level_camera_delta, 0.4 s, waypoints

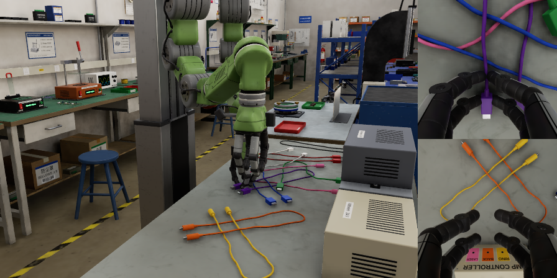R 95 297 869, 0 100 0, 40 0 92, 18, tips 19 -17 146, 18 17 147, -18 17 147, -18 -17 146. L 112 472 1224, 1 100 0, 50 -1 -87, 0, tips 18 6 147, 18 -9 146, -18 -13 145, -18 12 145. Base. Camera 487, 0 25 97, 100 2 0

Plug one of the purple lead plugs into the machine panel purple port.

R501500500500500500499t500500500i500500500m500500500r500500500 L499473502500500501500t500468478i500544468m500540473r500460472 B500500500
